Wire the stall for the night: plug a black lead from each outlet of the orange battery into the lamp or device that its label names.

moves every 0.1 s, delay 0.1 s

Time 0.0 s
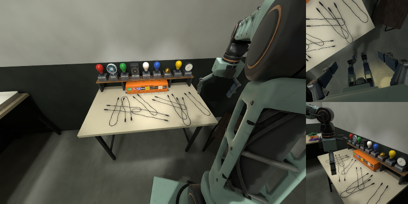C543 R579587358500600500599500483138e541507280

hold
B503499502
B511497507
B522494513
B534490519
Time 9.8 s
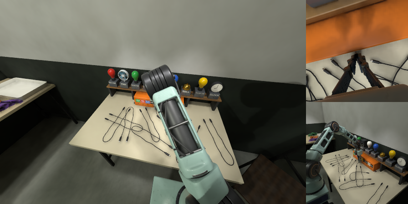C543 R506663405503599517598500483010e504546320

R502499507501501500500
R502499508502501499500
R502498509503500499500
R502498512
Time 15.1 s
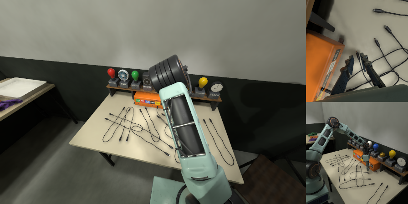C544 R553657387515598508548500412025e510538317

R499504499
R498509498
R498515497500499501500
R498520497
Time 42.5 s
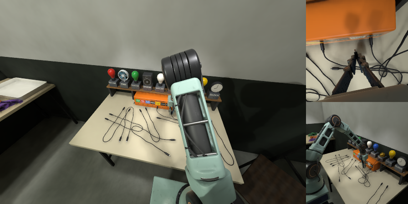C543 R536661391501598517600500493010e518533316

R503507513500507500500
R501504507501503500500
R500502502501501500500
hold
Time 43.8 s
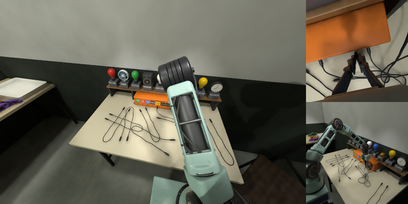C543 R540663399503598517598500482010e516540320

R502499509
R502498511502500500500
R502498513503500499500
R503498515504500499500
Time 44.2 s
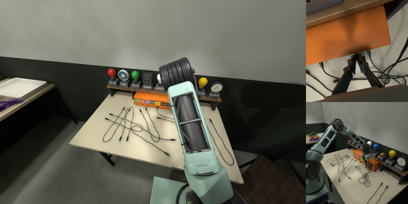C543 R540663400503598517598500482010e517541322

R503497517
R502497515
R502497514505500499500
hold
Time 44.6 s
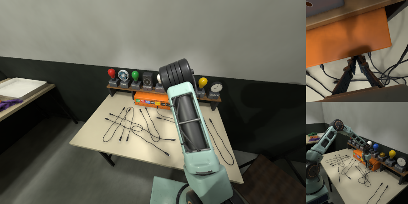C543 R541663401503599517598500482010e517542323

hold
R501498507502500500500
R500499501500500500500
R500499500
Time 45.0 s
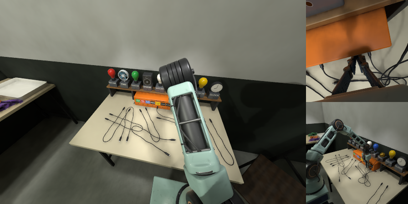C543 R541663401503598518598500482010e517541322

R500499500500500500515
hold
hold
hold
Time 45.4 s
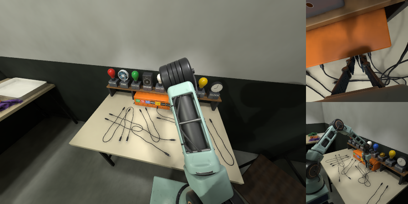C543 R540663401503598517598500482018e517541322

R499499499
R499492498
R499483494500499500500
R500470486500498500500
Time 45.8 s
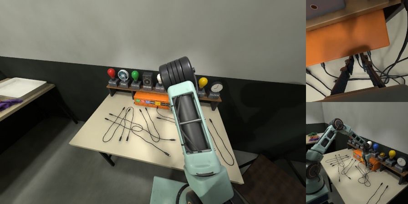C544 R540660400503598518598500482025e517540321

R501459478500497500500e499469472
R503452470499497500500e500465464
R505451466499497500500e505464460
R514454465499497500500e511466460
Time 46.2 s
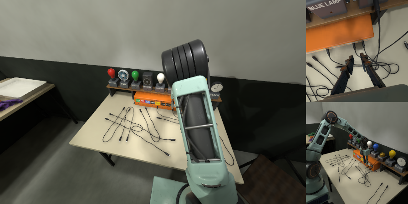C543 R541642389503598518599500487025e518527309

R525459466499497500500e517471464
R540471471499496500500e522480475
R552484477499496500500e524490488
R559494483498497500500e524497500
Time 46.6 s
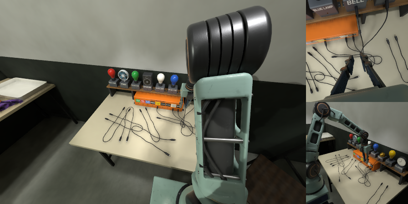C543 R555626376502598518600500492025e525514294

R560498487499497500500e524502507
R561500488499497500500
R562501487499497500500
R561503490500497500500
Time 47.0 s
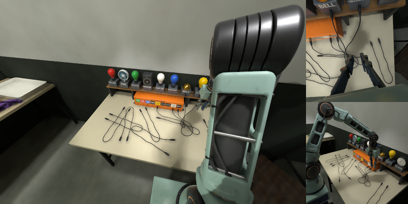C543 R578625371500599517600500496025e536514295

R559507492500497500500
R554519499500497499500
R547531508500497499500
R534542517500497499500e525532533
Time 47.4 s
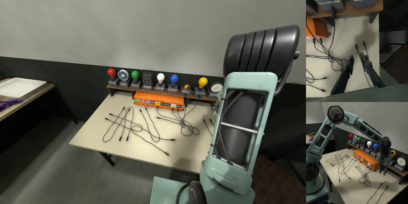C543 R604629369499599517600501501025e549520303

R522547521501497499500e521534532
R513544518501497499500
R508536513
R504526507501499499500
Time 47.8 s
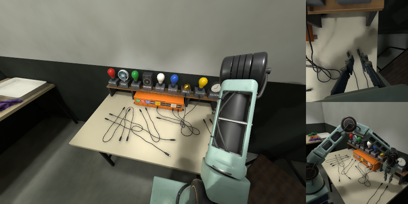C544 R616651376498599516600501507025e560534316

R501517503500499499500
R499508501
hold
R499500500
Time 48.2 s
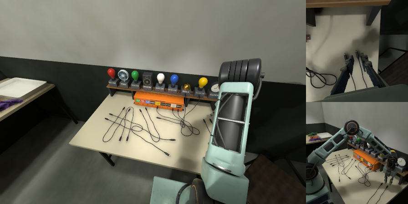C543 R617657378499599516600500508025e562539319

hold
hold
R500504500
R500510500
R501517499501500500500
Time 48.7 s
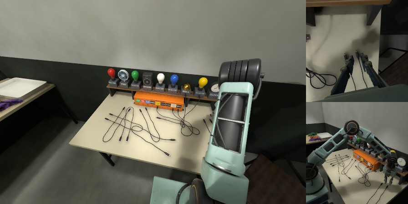C543 R617658378499599516600500508025e562539319

R502521499
R502520499
R500516500
R500511500
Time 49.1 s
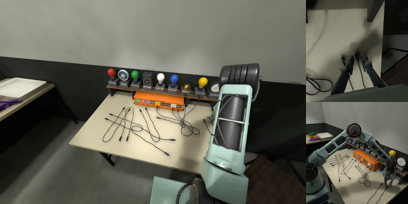C544 R617667378499599517600500508025e565543321

R500506500500500500474
R500504500
hold
hold
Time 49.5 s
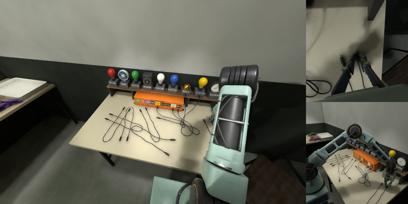C543 R617668378499598517600500508013e566544322

hold
hold
hold
hold
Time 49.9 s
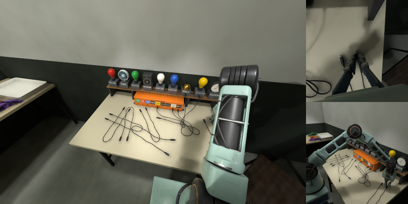C543 R617668378499598517600500508010e566544322

R500495500
R500484500500501500500
R500465503500503500500e488485494
R499451507500506500500e483482492
R499444514500508500500e482483493
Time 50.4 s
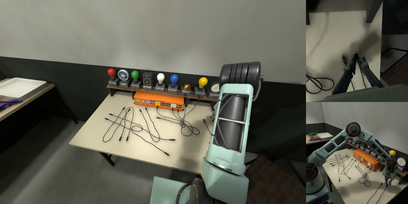C543 R617661378499598518600500506010e563540320

R499443520500510500500
R499448528500511501500
R500458535499510501500
R502480538499508500500
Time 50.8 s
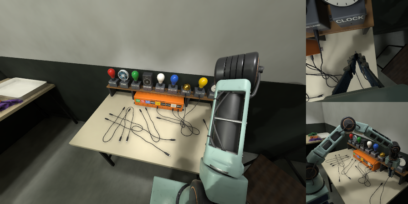C543 R617637387501598518600500491010e557535318

R504501535500505500500
R504510526
R503509515501501500500
R501505507
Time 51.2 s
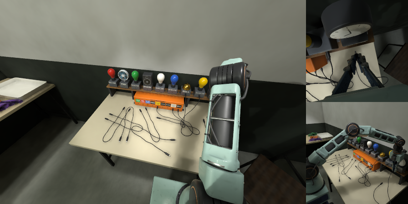C544 R617633400502599516599501483010e560545324

hold
hold
hold
R500500500
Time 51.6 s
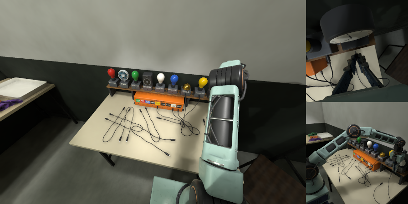C543 R618634403503599517598500482010e560547325

hold
hold
R503499502
R506499504
R507499504
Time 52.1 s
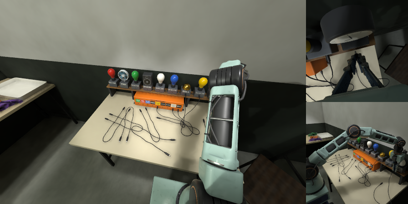C543 R618634403503599517598500482010e561547325

R506499504501500500500
R503499506
R502499508501500500500
R502499508501500499500
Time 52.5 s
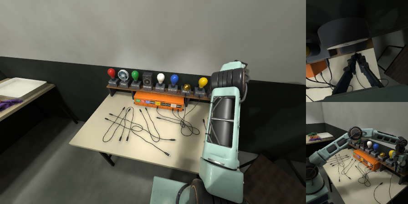C543 R620634405503598517598501482010e564550326

R502499509503500499500
R503498511
R503498513503500499500
R504498516504500498500
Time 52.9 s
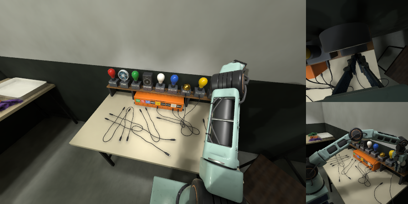C543 R621634407502598518598501482010e565552327

R504497518
hold
hold
hold
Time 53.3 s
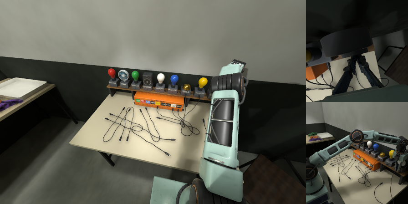C543 R621634409502599517598501482010e566555328

R502498506503500499500
R500499499501500499500
R500499498500500499500
R500499498499500500515
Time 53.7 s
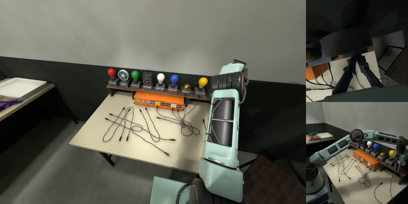C543 R621634408503598517598501482010e565553327

hold
hold
hold
R499499500
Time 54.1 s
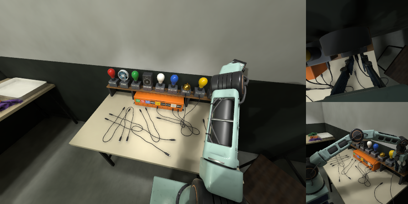C543 R621633407503599517598500482025e565553327

R499491498
R497483492
R487481477e477468488
R475487462500499500500
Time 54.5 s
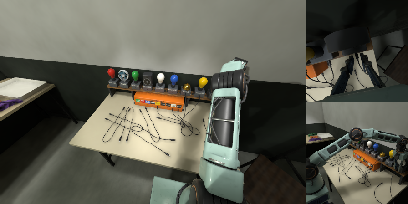C544 R620630405503599517598500482025e564550326

R469502454
R469520453500499499500
R475540463
R481553473
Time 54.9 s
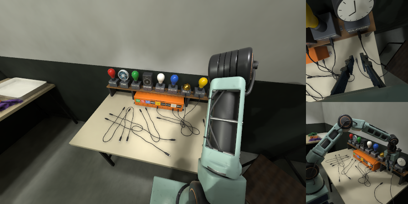C543 R609631387503598518599500484025e550530315

R488553481e499509508
R492544486499499500500e501511510
R495530493499499500500
R499519497
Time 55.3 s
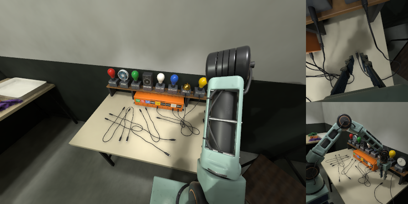C544 R603650379503598518599499484025e548532316

R500509499
hold
hold
hold
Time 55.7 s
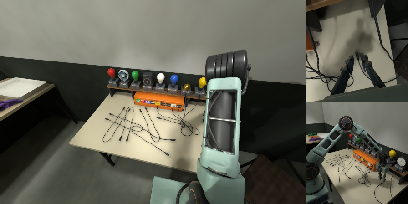C543 R602657377503598517599499485025e550534318

R500504500
R500510500500501500500
R500516499500502501500
R500520499
R500519499
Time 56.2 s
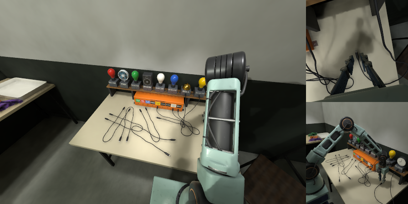C543 R602660377503598517599500484025e551536320

R499516500
R500511500
R500506500500500500474
R500503500
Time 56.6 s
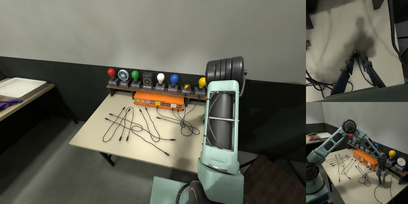C543 R602668377503599517599500483025e553539322

hold
hold
hold
hold
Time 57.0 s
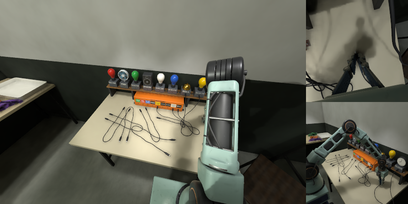C543 R602668377503598517599500483011e553539322

hold
hold
R499493500
R499481499
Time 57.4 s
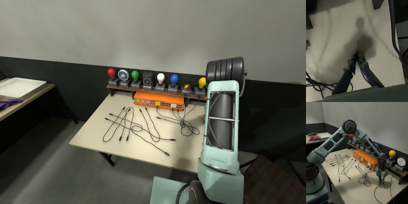C543 R602668377503598517599500483010e553539322

R496464496
R493451492e481473480
R489442490
R483441487
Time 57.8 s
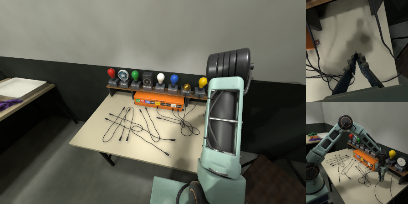C544 R601657376503598517599500483010e548531316

R473445489499501500500
R461453493
R450470501
R442484507
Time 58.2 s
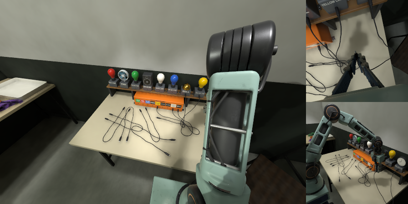C543 R589630371503598518598500482010e538517300

R437494511e472495488
R436499512e473499493
R436501513e474501494
R438502514e476503496
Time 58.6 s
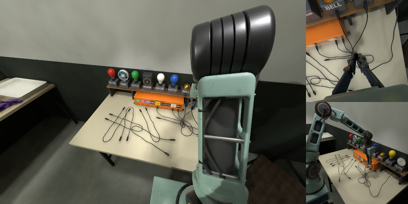C543 R562626374504599517598499482010e526514294

R439508515e475507502
R443518516
R456534518
R470548520
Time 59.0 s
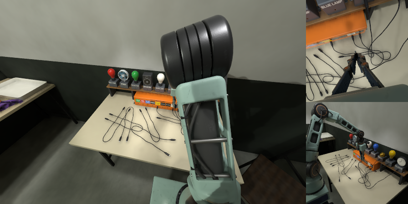C543 R535630380504599516598499482010e514518295

R484555522
R493554523
R499545525
R502533526e499530527
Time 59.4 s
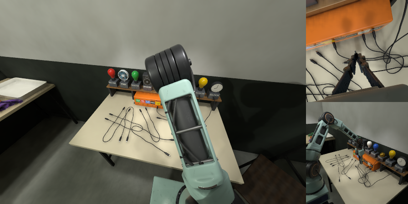C543 R526650388504599516598499482010e508531309

R504520522
R504510515
R503504508501501500500
hold
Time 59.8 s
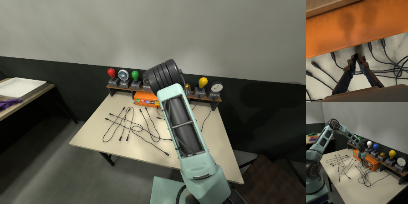C544 R526663398503599516598500482010e508541318

hold
hold
hold
R503499501
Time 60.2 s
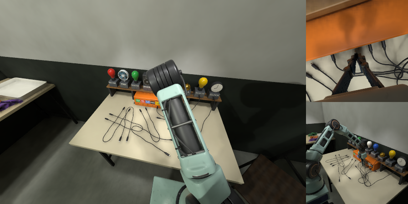C543 R526663399503599517598500481010e508542319

R505499503
R506499504
R505500505
R504499506
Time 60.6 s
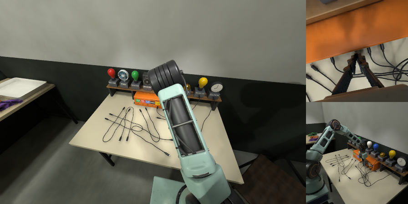C543 R528663401503599517598500481010e509542320

R502499507501500500500
R501499508502500500500
R502498509
R502498510503500499500
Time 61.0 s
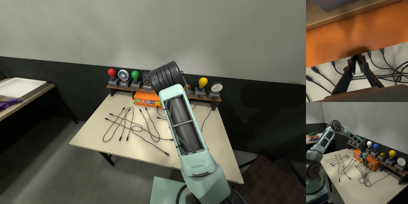C543 R529663403503598517598500481010e510544321

R503498512
R503497515
R503497515504500500500
hold
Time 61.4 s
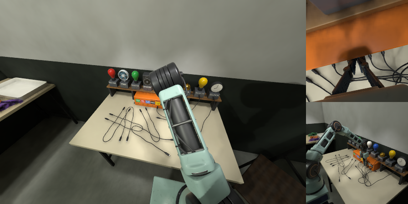C543 R529663405504599517598500481010e510545323

hold
R502498507502500500500
R501499501500500500500
R500499500
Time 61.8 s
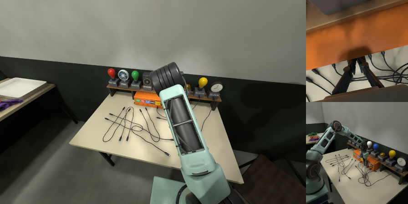C543 R529663404503598517598500482010e511545322

R500499500500500500515
hold
hold
hold
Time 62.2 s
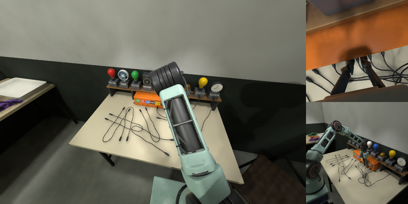C543 R529663404503599517598500482026e511544322

R500499499
R499491497500496500500
R498482495500491500500
R494473491500481500500
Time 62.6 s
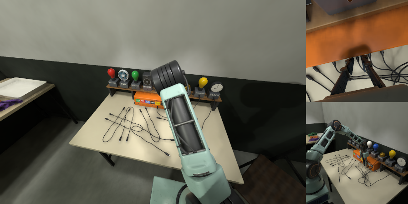C544 R529660403502599517599500486025e511543321

R489470486500470500500
R484472484500464500500
R481478483499462500500e513480485
R479487482499461500500e511486489
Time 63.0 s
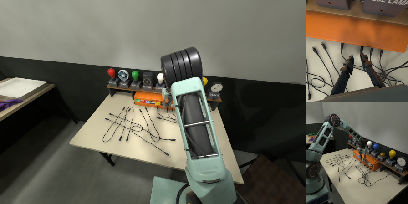C543 R524648397495598517595500531025e517532314

R477496480499461500500
R478505480499461500500
R479512481499463500500
R483517485500467501500
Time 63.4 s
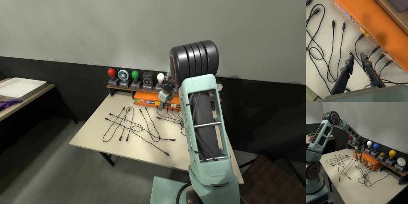C543 R514647388487599510561499579025e522526310

R488520489500474501500
R494519494499482500500
R498516498500489500500
R499508500
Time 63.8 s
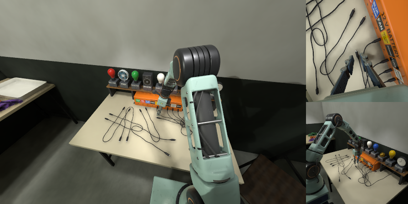C543 R510655384484599505531500595025e525529313

R500502500500499500500
R500500500
hold
hold
hold
